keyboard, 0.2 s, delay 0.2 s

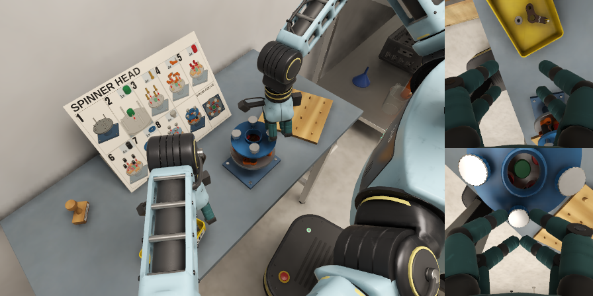R 114 577 445, 9 100 0, -10 1 100, 24, tips 18 -20 130, 19 20 130, -19 9 127, -19 -7 126. L -90 564 224, 0 100 0, -50 0 86, 46, tips 19 31 131, 19 -31 131, -19 -32 131, -19 31 131. Base. Camera 739, -4 82 56, 100 5 0

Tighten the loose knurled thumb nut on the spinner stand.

R> a4 f1 w2 q26 z2 thumb 0 -1 1 index 0 1 1 middle 0 7 3 ring 0 -8 3 L> x1
